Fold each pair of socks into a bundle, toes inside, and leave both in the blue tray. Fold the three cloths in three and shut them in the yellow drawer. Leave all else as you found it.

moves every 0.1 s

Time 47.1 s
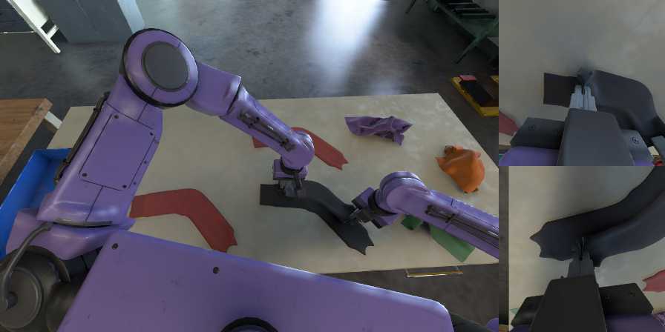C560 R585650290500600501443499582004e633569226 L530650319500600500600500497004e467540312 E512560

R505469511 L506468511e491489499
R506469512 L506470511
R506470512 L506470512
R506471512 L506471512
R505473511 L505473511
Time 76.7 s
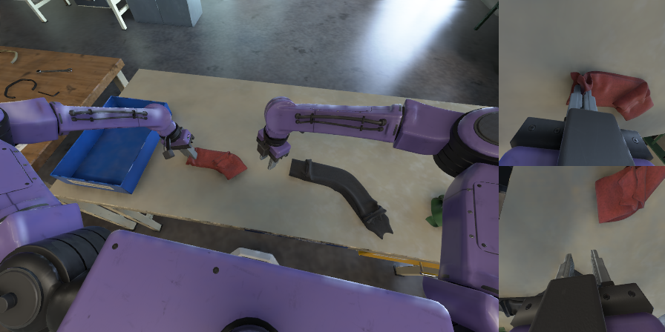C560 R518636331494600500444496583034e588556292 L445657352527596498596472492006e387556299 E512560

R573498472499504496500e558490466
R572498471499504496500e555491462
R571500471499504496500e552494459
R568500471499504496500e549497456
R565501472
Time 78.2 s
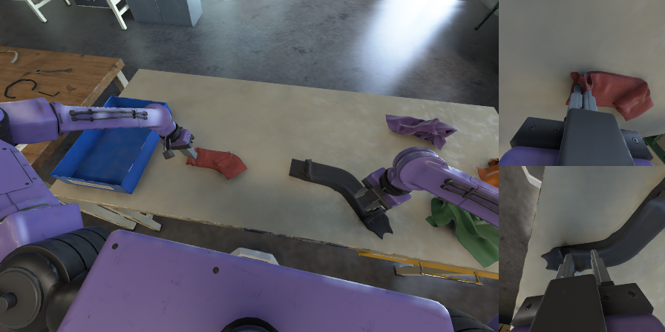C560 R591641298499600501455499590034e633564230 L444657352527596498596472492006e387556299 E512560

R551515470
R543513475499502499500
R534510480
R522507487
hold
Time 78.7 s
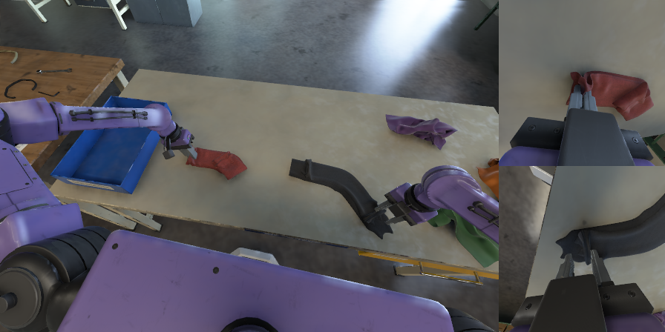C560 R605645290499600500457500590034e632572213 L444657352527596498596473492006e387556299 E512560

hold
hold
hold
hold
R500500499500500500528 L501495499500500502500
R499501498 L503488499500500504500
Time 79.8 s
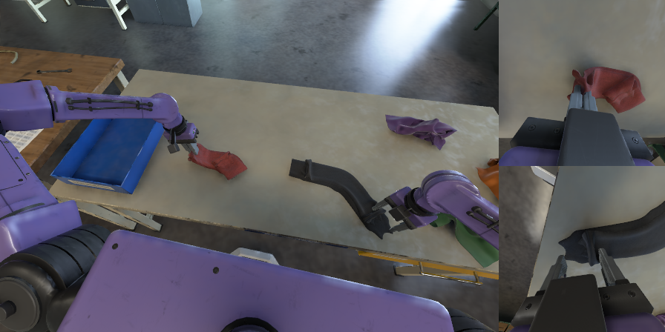C560 R605647288500600500458500591062e632573211 L449646351514599499599486491006e391548300 E512560

R499505500 L522473495502503516500
R500505500 L526475494503504518500
R500506500 L529478494503504519500e550468518
R500506500501500501500 L531482494503504519500
R500506500 L532487494503504519500
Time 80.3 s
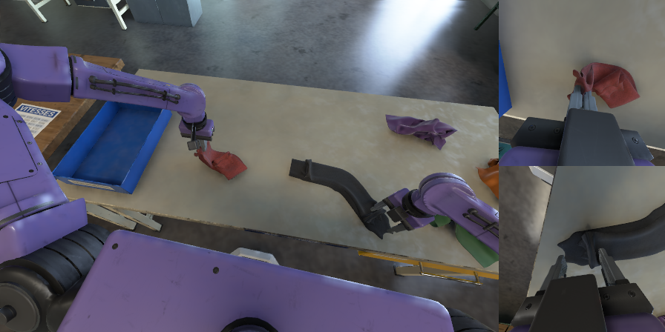C560 R605649288500600501458499591062e632573211 L459637348491600502599509487006e406535306 E512560

R500506500 L532494493503505519500
R500506500 L532501492503505520500
R500506500501500500500 L532508492503506520500e571496516
R500506501 L532513492503506520500
R500506500 L531516492503506520500
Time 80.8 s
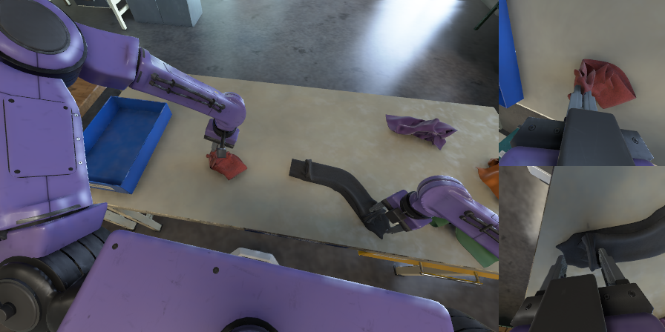C560 R605651288499600502458498591062e632574210 L471638346466594507592535481006e432530312 E512560

R500507500 L529518492503505519500
R500507500501500501500 L528520492504505518500
R500507500 L526522492504505517500
R500507500 L523523493504505515500e555526500
R499506500 L519523493504504513500e547527498
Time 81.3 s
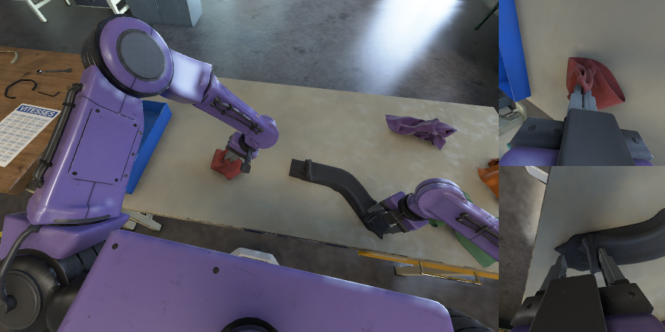C560 R605654288498600503458497591062e632574211 L481646343445583514579556478006e458537314 E512560

R499505500 L515520495503503511500e537525498
R499504500 L511517496503502508500
L507511497502502505500
hold
hold
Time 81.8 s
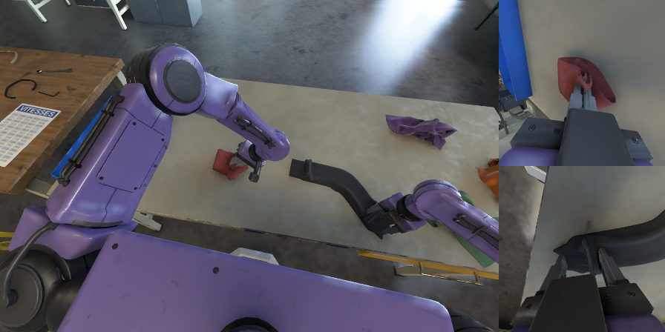C560 R605655288498600503458497591062e632573211 L484652341439577518573564477006e469544313 E512560

hold
hold
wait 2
L505499499500499500524
L511496497
L519490495
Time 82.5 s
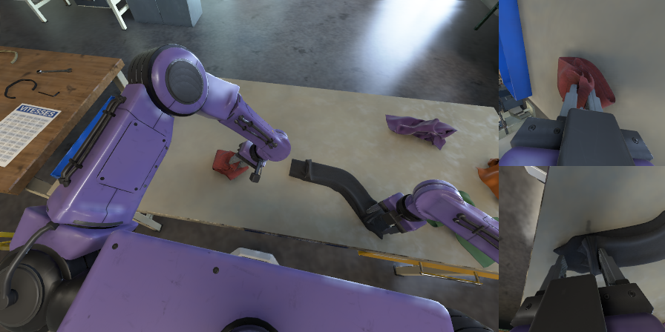C560 R605655288498600503458497591062e632573211 L486652341439577518574564478031e470544312 E512560

L525484493500500498500
L522481493500498495500
L516481495501494493500e493486497
L507483498503490490500e485484500
L501485499504486488500
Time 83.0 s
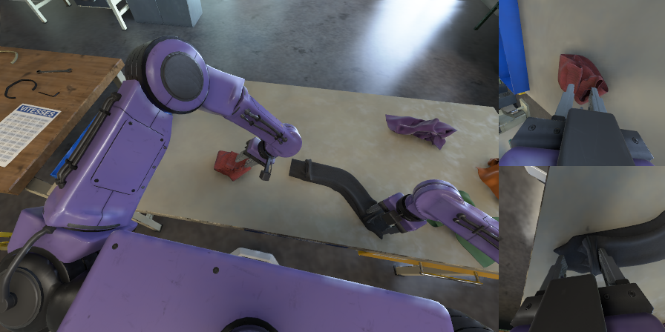C560 R605655288498600503458497591062e632573212 L493645339443580516578560482030e470540311 E512560

L497487500505484487500
L494488501505483486500
L492489502505483486500
L491490503505482486500
L490492503505482486500e471485500
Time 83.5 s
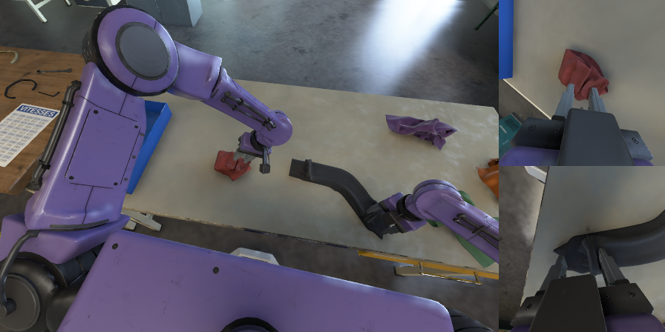C560 R605655288498600503458497591062e632573211 L491641340454588512589547501030e461532310 E512560

L490493503506482487500e471486499
L490495503506482487500e472488499
L491496503505482487500
L491498502504481488500
L492499502503480490500
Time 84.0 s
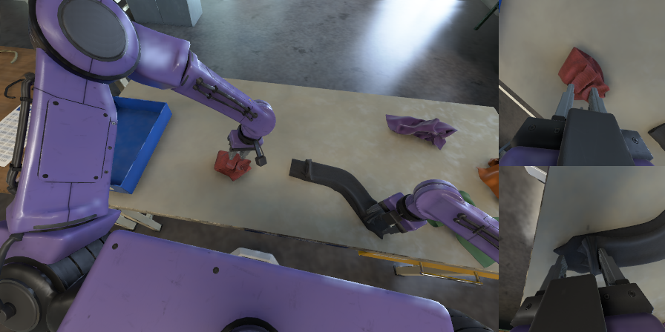C560 R605655288498600503458497591062e632573211 L487638341469595508592528528030e451527310 E512560

L491500502502479492500
L492500502502479492500
L492500502502479492500
L492500502501479493500e485497500
L492500502501478493500e485498500
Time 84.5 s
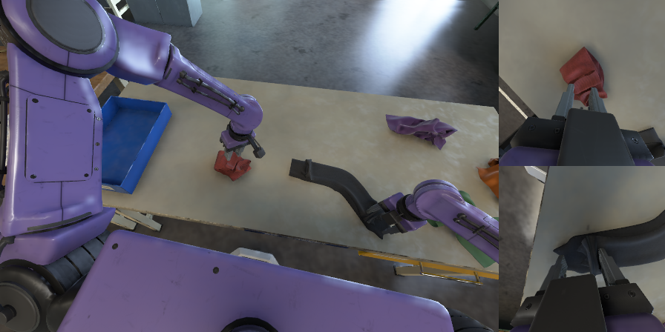C560 R605655288498600503458497591062e632573211 L484638341478597504583517553030e446525309 E512560

L492500502501478493500e484498500
L492500502502478493500
L493499502502478493500
L492500502501478493500
L492500502501478492500
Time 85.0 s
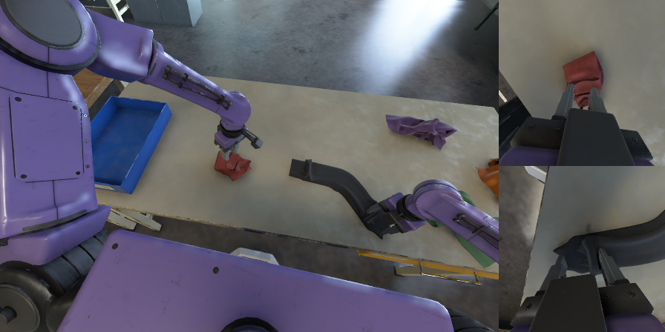C560 R605655288498600503458497591062e632573211 L482639342485599500567510574030e441524309 E512560

L492500502501479492500
L492500503502479492500e485497497
L493500502502480493500e486497497
L493500502501481494500
L495499502501484495500
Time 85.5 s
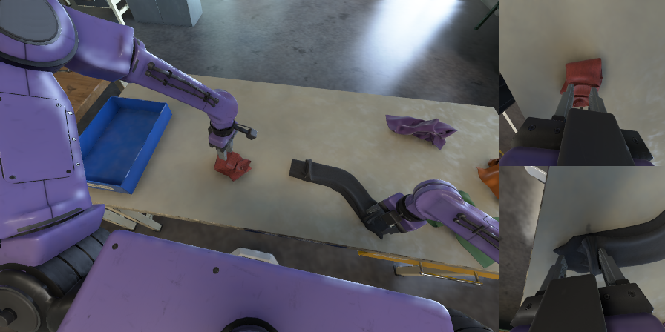C560 R605655288498600503458497591062e632573211 L479639343496600500542502591030e435523308 E512560

L496499502501488496500
hold
L499500500500496499500
hold
hold
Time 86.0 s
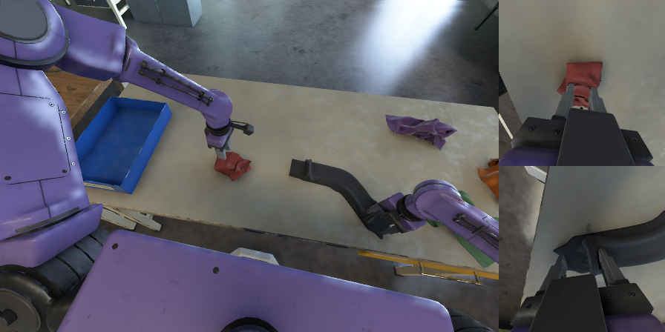C560 R605655288498600503458497591062e632573211 L478639344500600500532500595030e434522307 E512560

hold
L503514500500499500534
R500500500 L506528499500497500500
L509541499500495499500
L510543499500494499500e523524517
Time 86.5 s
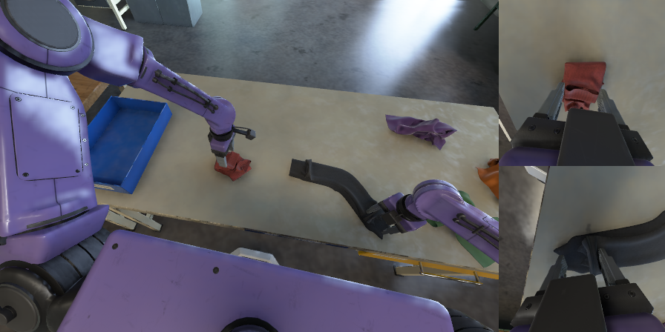C560 R605655288498600503458497591062e632573211 L479647343500600500529500596064e438525310 E512560

L508533499e517519513
Le510512507
hold
hold
hold
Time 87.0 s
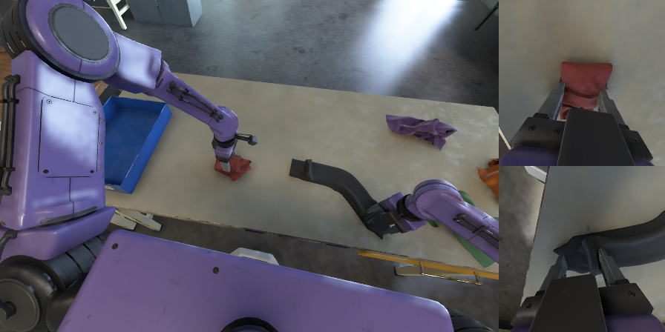C560 R605655288498600503458497591062e632573211 L481653343500600500526500597064e442530313 E512560

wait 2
L500501500
R500502500501499500500 L500502500
R500505500 L500505500501500500500
R500508500 L500506500
R500508500
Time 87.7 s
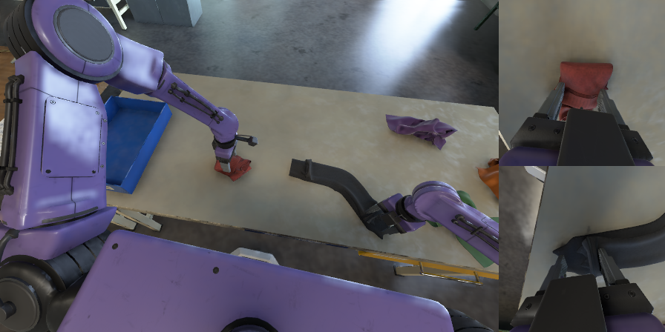C560 R605657288498600503457496590062e632573211 L481654343500600500526500597064e443530313 E512560

R500507501
R500506501
R500505501
R500505500 L501502501
R500504500 L501503501
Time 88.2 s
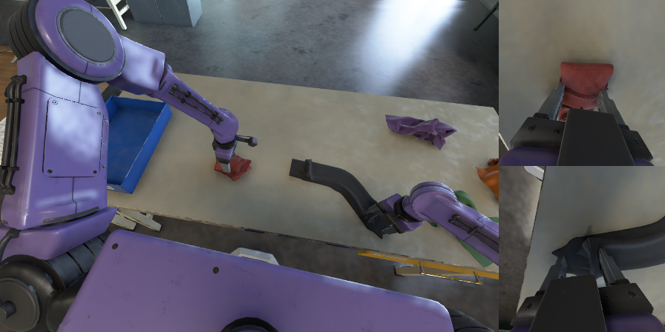C560 R605658289499600504457496590062e633573213 L481654343500600501526499597064e444531313 E512560

hold
R500503500
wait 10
L500502501
hold
L500503501
hold
hold
hold
hold
R500503501500500500492 L501502501500499500492
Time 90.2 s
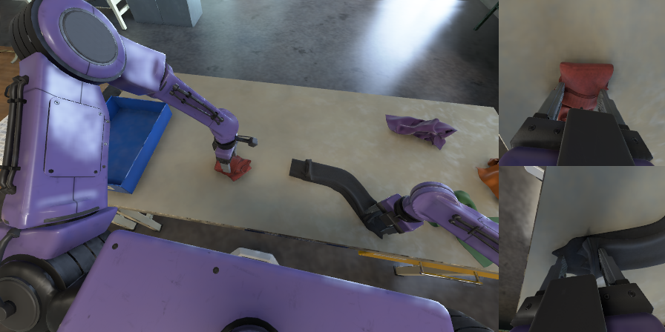C560 R605658288499600504457496590062e632573213 L481655343500600501526499597064e444531314 E512560

R499503503
R497503506500500500492 L501503501500500500492
R496503509
R495503511500500500492 L500503500500500501492
R495503511
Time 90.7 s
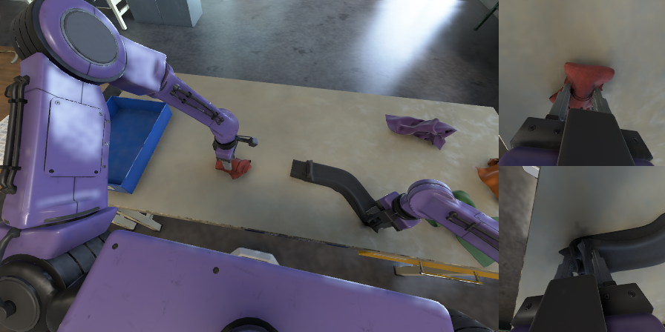C560 R604658291499600504457496590038e633572216 L481655344500600501526499597042e444531314 E512560

R495503510500500500492 L500503501500500500492
R496503509 L500504501500500500500
R497503507500500500492 L500504501500500500492
L500503501
R499503503499500500492 L500503500500500500492
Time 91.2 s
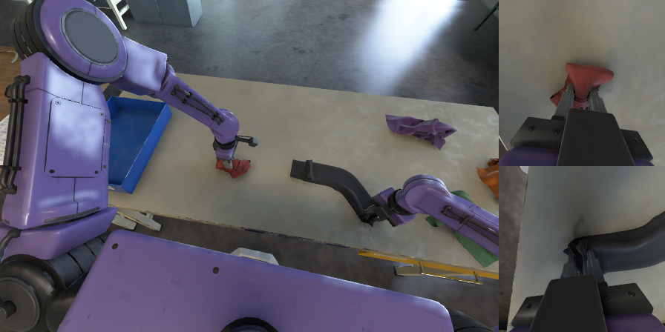C560 R603658294499600504457496590022e633570220 L481655344500600501525499597030e444531314 E512560

hold
R500503501499500500494 L499504500499500500492
hold
R501503500500500500496 L499504501499500501492
hold
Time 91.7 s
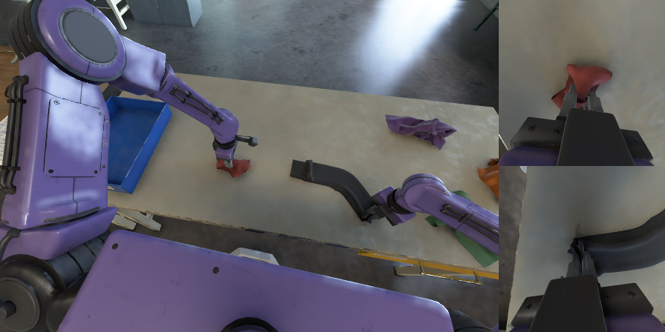C560 R602658294499600504457496590008e633570221 L481655344501600500525499597022e444531314 E512560

hold
hold
R501503500499500500497 L500504500500500500492
hold
hold
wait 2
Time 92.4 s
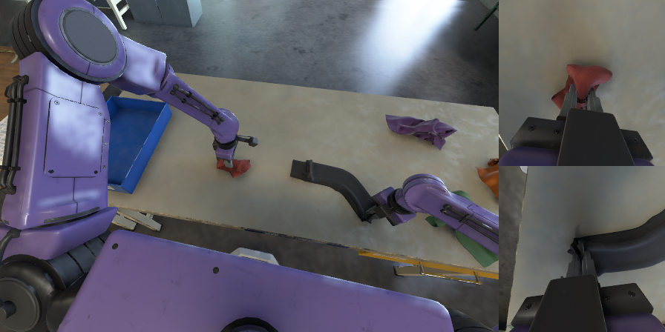C560 R602657294499600504457496590008e634570221 L481655344501600501526499597021e444531313 E512560

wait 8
R500498501 L499502500
R500492503498501500500 L499498500
R499484506 L499493500
R497476509497501499500 L499488501
R495473511497500499500 L498485501
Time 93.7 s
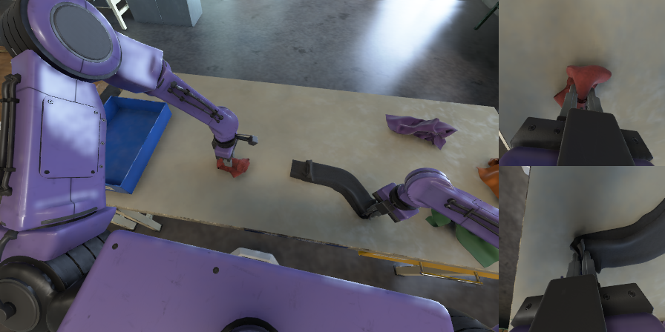C560 R602654295499600502458497591008e633569221 L481653343500600501526499597020e443529312 E512560

R493473514497499499500 L498483500499500501492
R492476517497498499500 L497483500
R491478522498497500500 L497483501
R489481525499496500500 L496483501500500500500
R487484528500495500500 L495483502
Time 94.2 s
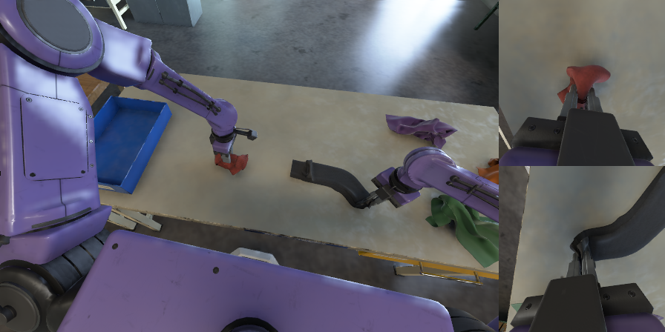C560 R599644303500600499455501589008e633564230 L480646343500600500525500597020e440526310 E512560

R485489528499494499500 L494483502e487492494
R485494528498494499500 L493484502
R484501528497494498500 L492484503500499500500
R483506527496494498500 L490485504
R482509525495494497500 L489485504
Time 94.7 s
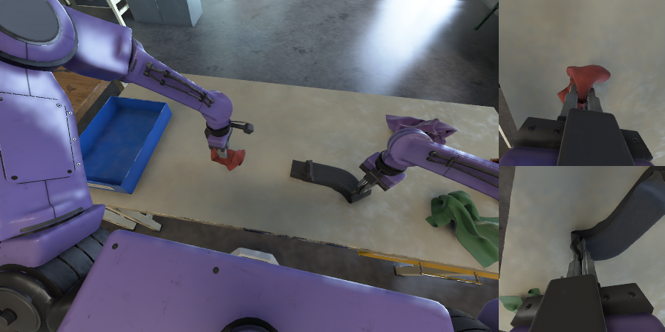C560 R594643312502600496449504586008e630558245 L477640344500600500525500597020e436522307 E512560

R482511523495494497500 L488486504
R483515520495494496500 L487486504
R485518517495494496497e483503536 L486486505
R488522513495494496500 L486487505
R490523511496494497500 L487488505
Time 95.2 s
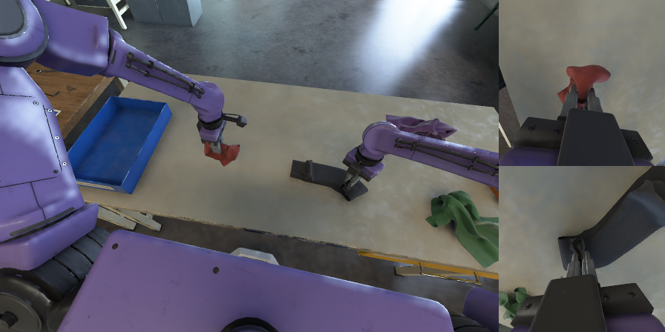C560 R587648320507599489443513581008e623557261 L473635346500600500525500597020e431520304 E512560

R493521508496495497500 L489490504500499500500
R494518505 L491493503
R497512503498498498500
hold
L499499500
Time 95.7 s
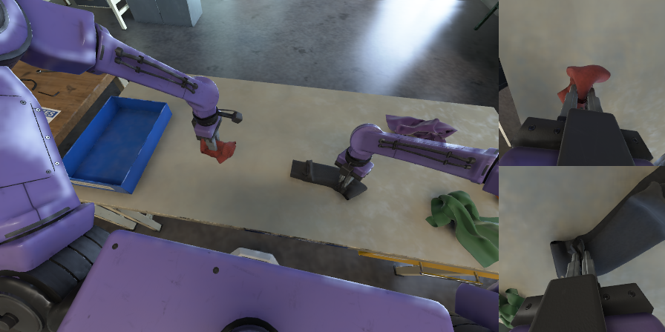C560 R585655322511598486440518578008e619559268 L469632347500600500524500597020e428519303 E512560

hold
hold
hold
R499495500501500500526 L491497503e491502499
R498490500501499500500 L481495506e483502497
R497481501502498501500 L466491511500499500500e473502493
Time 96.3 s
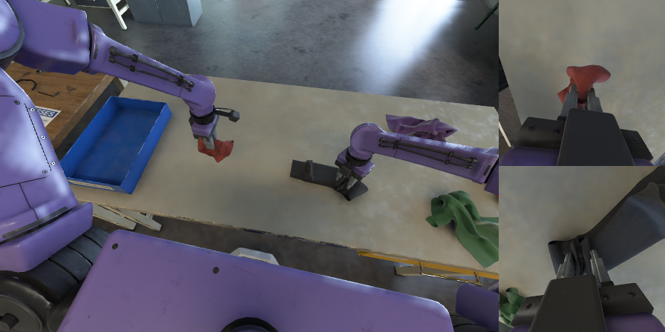C560 R585654322511598486440518578034e619559268 L467631348500600500524500597020e426519302 E512560

R494475502502496502500 L454488514e467502490
R491470503503494503500 L446487516e464503488
R488469505503492504500 L443488517499499500500e464505488
R486472506504491505500 L442489518500498501500e465507488
R485476507503490505500 L442490519
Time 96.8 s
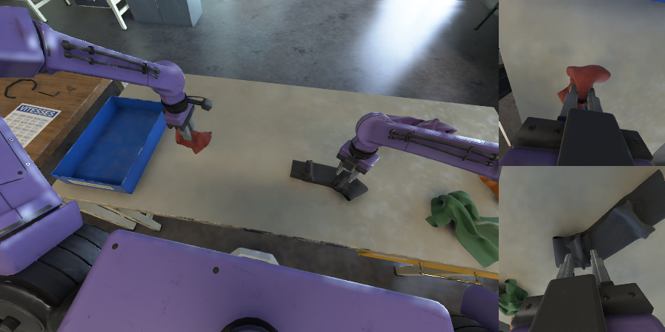C560 R582644324508599491433512573034e621555265 L448627354500600500523500597020e413521298 E512560

R484484508503490504500 L442492519500498501500
R483491508502489503500 L441494520
R482497508502489502500 L440496520e474514493
R481499508502488502500 L439498521501498501500e475516494
R480500509501489502500 L437500522e475518495
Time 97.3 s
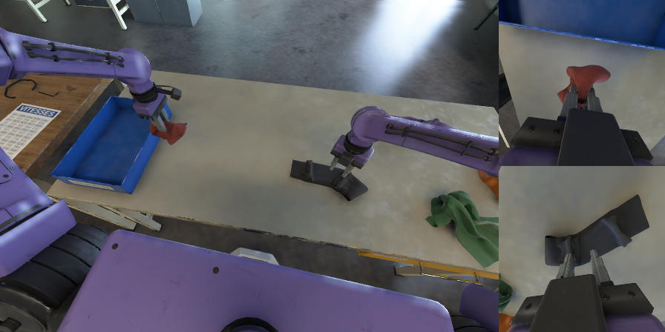C560 R575640327505600495422507562034e619554266 L424625363500600500521500598020e402525295 E512560

R479500509501489502500 L435501523502498501500e478519496
R478501509501489502500 L433502523503498501500e480520498
R477502509502489502500 L432502524503498501500e482521500
R477502509502488502500 L434503524503498501500e485522503
R477501510502488502500 L436503523503498502500e488523505
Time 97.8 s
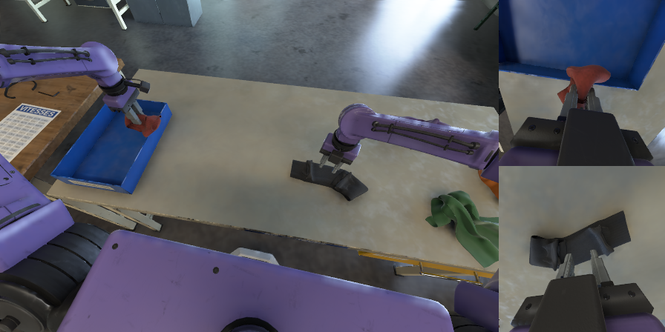C560 R567640330503600497414504551034e616555271 L401625371499600503519498598020e394533294 E512560

R477502510501488502500 L442504522503498502500e491523507
R477503510501489501500 L447505520503498502500
R477503509501489502500 L455510518
R477503509502489502500 L462517516502498501500
R478503508502488502500e490507511 L470533514
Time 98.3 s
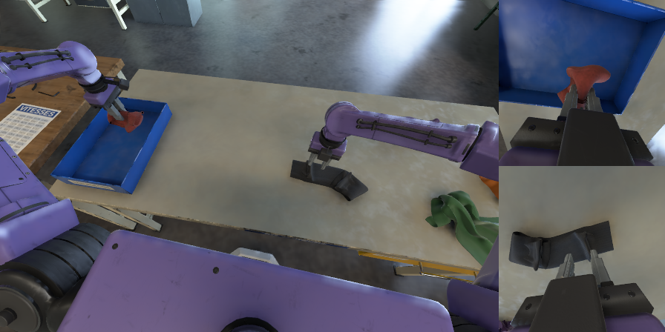C560 R558641334501600499407502538034e611556277 L381628378498600505517495599020e392542298 E512560

R479504508502489501500e490508511 L478548511
R481506507501491501500 L486556507500499500500
R484509506501494501500 L493555504499500499500
R487511505 L498546501498500499500
R490512503 L500536500
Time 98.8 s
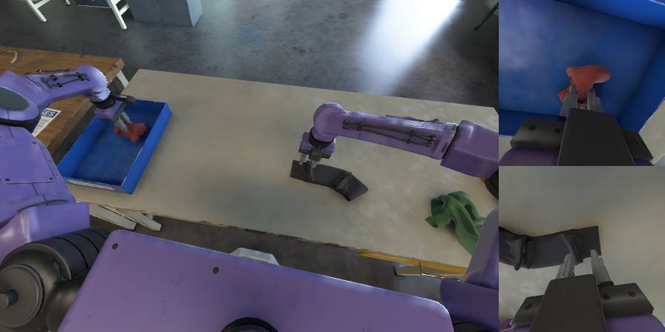C560 R551644336500600500404500527034e607559281 L375648381498600504516497599020e395555305 E512560

L501522500
R498505501 L501512500
hold
R500501500500499500500
hold
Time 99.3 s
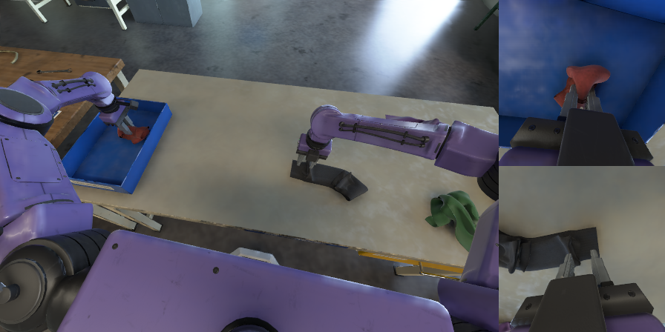C560 R550646337500600501404500526034e606560282 L375652381498600504516497599020e396559308 E512560

hold
hold
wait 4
R500500500500500500528 L500501500499500500540
R501501500 L500501500499500500540
R502502499 L500501500499500500534
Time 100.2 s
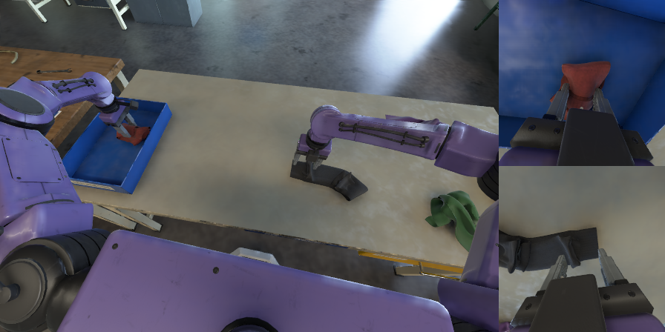C560 R550646337500600501403500526062e606560282 L375653381498600503516497599060e396559308 E512560

R503502498500501500500 L501499500
R504503497 L501491500
R504503498499501500500 L501480500501500500500
R504504498 L500467500
R503504499 L501457499e491476487
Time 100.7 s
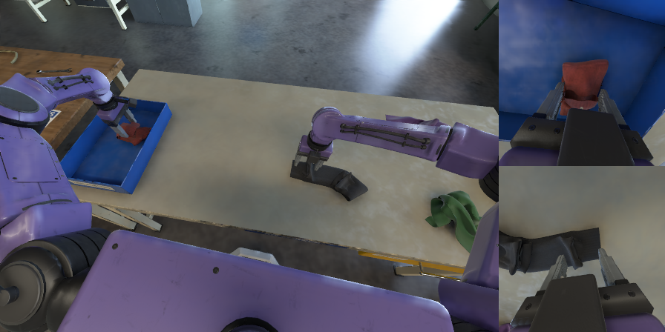C560 R551647336500600500404500527062e607561281 L375648381498600503516497599066e395556306 E512560

R502504499 L508450496e490471483
R501504499 L516447491498501499500
R500504499500500499500 L528450486497502499500
R500504499 L536456482496503498500
R500505500 L541470481496503499500
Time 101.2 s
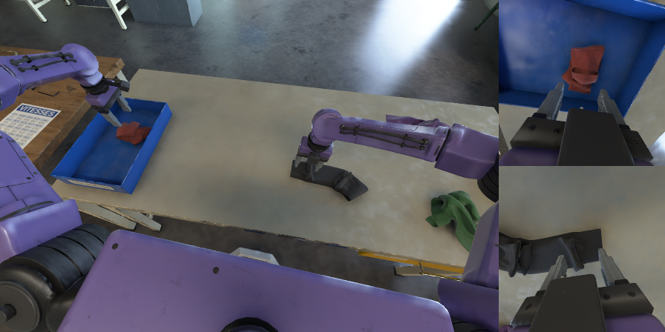C560 R552649336500600500404500527062e607561282 L382629378499600502517498598066e392544300 E512560

R501505500 L543482481497503499500
R501505500500500499500 L544492481498503499500e501481490
R500505500 L545497482499504499500e502483491
R500505500 L547499482499504500500e503485493
R500505500 L548500482499504500500
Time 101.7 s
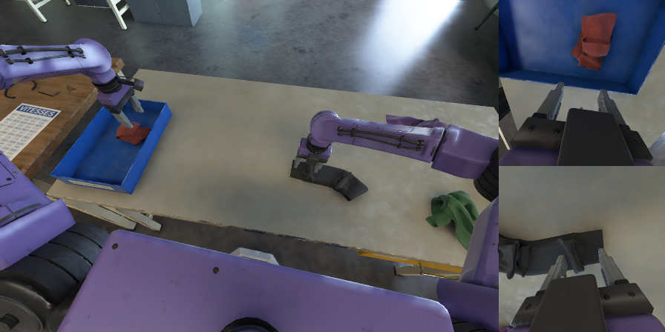C560 R552651336501600499404501527062e606562282 L398625371500600500522500598066e393535295 E512560

R501505500 L550500482499504500500
R501505500500500499500 L552500482500504499500
R501505500 L554500481500504499500e513484500
R500505500 L556499482500504499500e515485501
R500505500 L558499481500504500500e518485504
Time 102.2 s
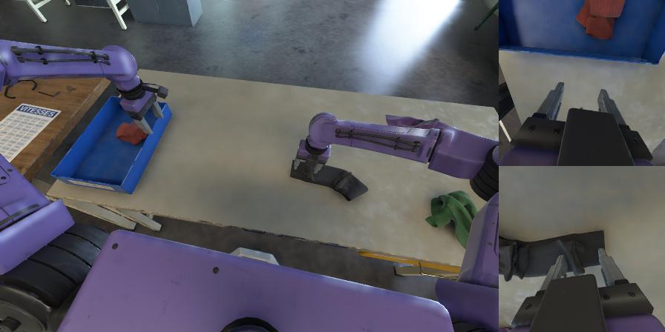C560 R552653336502600499404502527062e605563283 L416625365500600500526500597066e397529294 E512560

R500506499 L559499482499504500500e521486506
R500506500500500499500 L558499482e523486507
R500505499 L555500483499503499500e523488507
R500504500 L547500486500503499500e521490506
R500503500 L537500489e517493505
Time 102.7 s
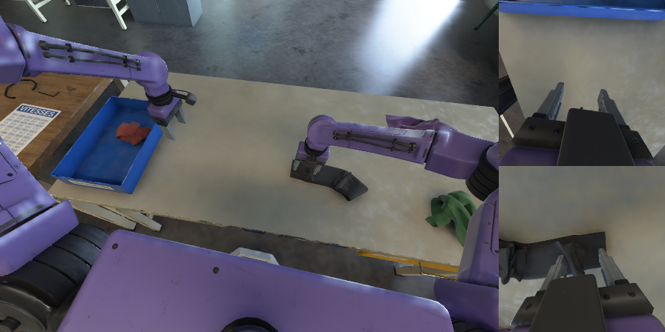C560 R552655336503600499404503527062e604564283 L439625358500600499531501595066e406524297 E512560

L523500493
hold
hold
hold
hold
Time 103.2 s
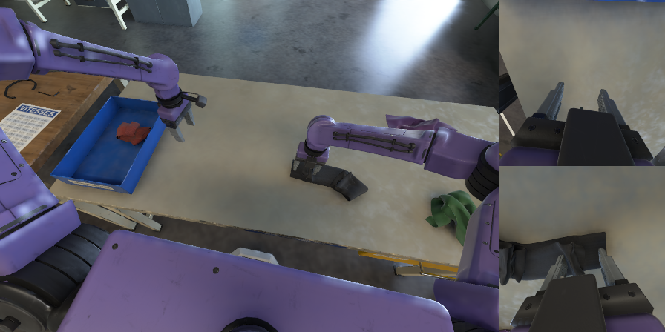C560 R552655336503600499404503527062e604564284 L445625356500600499532500595066e409522298 E512560

hold
R500503499
R500506499499500500500
R500509499
R500509500
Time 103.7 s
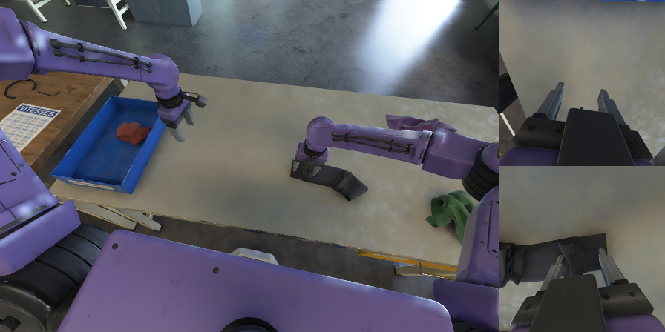C560 R552656336503600499404503527062e604565284 L445625356500600499532500595066e409522298 E512560

R501507500
R501506500
hold
R501504500
hold
R501503500
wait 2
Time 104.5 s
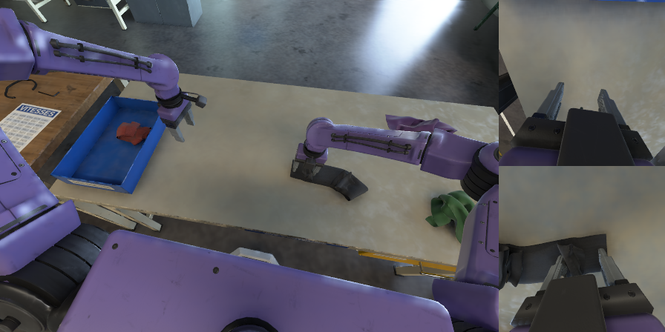C560 R552657336503600499404503527062e604565284 L445625356501600499532500595066e409522298 E512560

R503503499500499500492
R506503498
R509503497
R512503497500500500492
R512503497
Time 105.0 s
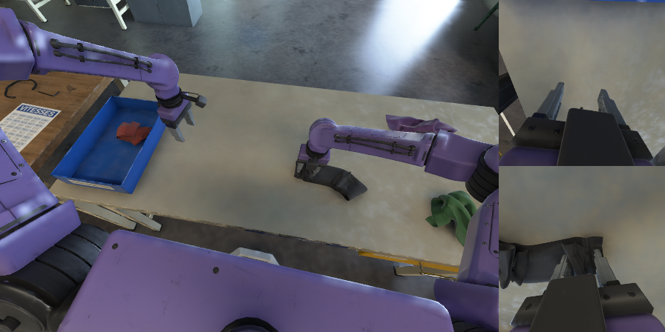C560 R554657336503600499403503526045e606565283 L445625356501600499532500595066e409522298 E512560

R512503497500500500492
R511503497
R509503497500500500492
R507502498
R505503498499500500492
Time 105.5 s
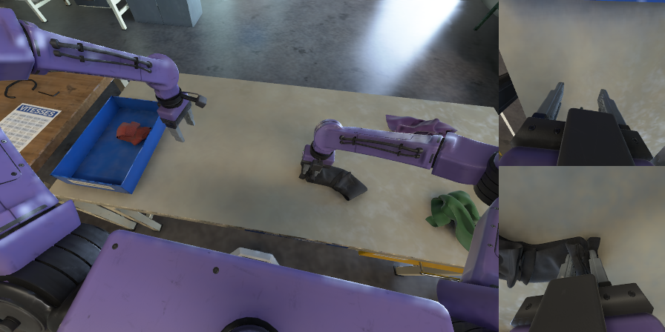C560 R557657335503600499404503526022e608564281 L445625356501600499532500595066e409522298 E512560

R503503499
R502503499499500500492
hold
R501503500500501500494
hold
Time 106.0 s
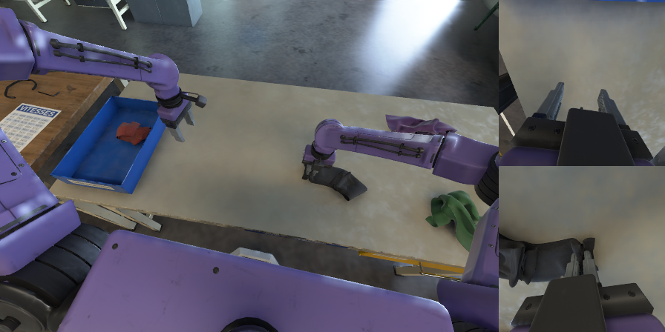C560 R558657335503600499404503526011e608564281 L445625356501600499532500595066e409522298 E512560

R500503500500500500496
R500503500500500500500
hold
hold
R502496500500500501496
